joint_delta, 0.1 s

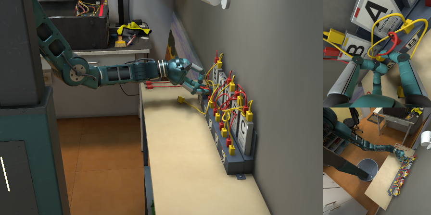R joints 57 22 57 -119 -40 -65, 288 -578 79, -8 -86 -51, -4 51 -86, 18, tips 0 17 118, 15 8 151, -16 9 151. Torso joints 670. Base. Camera -957 -283 688, 87 -10 -48, -11 -99 0

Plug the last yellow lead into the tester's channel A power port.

R509494507507502557485t501500500i478488486m521487487 B500500500
